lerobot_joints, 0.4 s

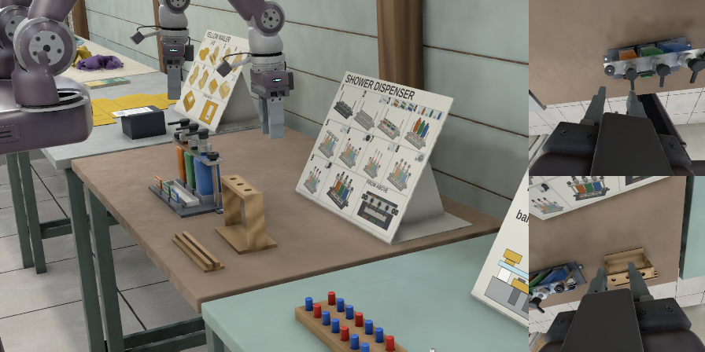R joints 5 27 29 85 0 38 -1, 477 -225 211, -1 0 -100, -7 -100 0, 40. L joints 0 20 24 104 -3 38 -17, 404 196 235, -9 3 -100, -34 -94 0, 40. Torso joints 806. Base. Camera -170 -1814 615, 35 89 -28, 92 -38 -7
{"right_j1.pos": 4.9, "right_j2.pos": 27.4, "right_j3.pos": 29.3, "right_j4.pos": 85.3, "right_j5.pos": -0.2, "right_j6.pos": 38.3, "right_j7.pos": -0.7, "right_grip.pos": 42, "left_j1.pos": 0.0, "left_j2.pos": 19.8, "left_j3.pos": 24.3, "left_j4.pos": 103.6, "left_j5.pos": -2.9, "left_j6.pos": 37.6, "left_j7.pos": -17.3, "left_grip.pos": 42, "t1.pos": 805.5, "forward.pos": 0.0, "left.pos": 0.0, "turn_left.pos": 0.0}

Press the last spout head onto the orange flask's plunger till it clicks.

{"right_j1.pos": 4.9, "right_j2.pos": 27.5, "right_j3.pos": 29.3, "right_j4.pos": 85.3, "right_j5.pos": -0.2, "right_j6.pos": 38.3, "right_j7.pos": -0.6, "right_grip.pos": 42, "left_j1.pos": 6.8, "left_j2.pos": 11.5, "left_j3.pos": 24.3, "left_j4.pos": 109.6, "left_j5.pos": -0.5, "left_j6.pos": 34.4, "left_j7.pos": -26.0, "left_grip.pos": 42, "t1.pos": 805.5, "forward.pos": -0.1, "left.pos": 0.0, "turn_left.pos": 0.0}
